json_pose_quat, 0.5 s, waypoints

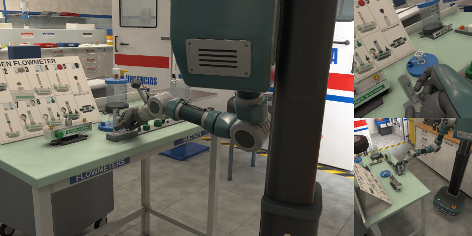R 525 -403 45, 72 34 -61, 42 -91 0, 17, tips 17 24 107, 17 69 107, 6 43 74, -10 40 66, -21 39 59. Base. Camera -106 652 395, 34 -91 -25, -94 -35 2
{"arm": {"position": [0.525, -0.403, 0.045], "rotation": [0.097, -0.875, -0.194, -0.433], "gripper": 0.017, "thumb": [0.017, 0.024, 0.107], "index": [0.017, 0.069, 0.107], "middle": [0.006, 0.043, 0.074], "ring": [-0.010, 0.040, 0.066], "little": [-0.021, 0.039, 0.059]}, "base": [0.000, 0.000, 0.000]}

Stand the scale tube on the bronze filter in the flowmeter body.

{"arm": {"position": [0.525, -0.404, 0.045], "gripper": 0.007, "thumb": [0.018, 0.030, 0.107], "index": [0.018, 0.059, 0.108], "middle": [0.006, 0.043, 0.075]}}
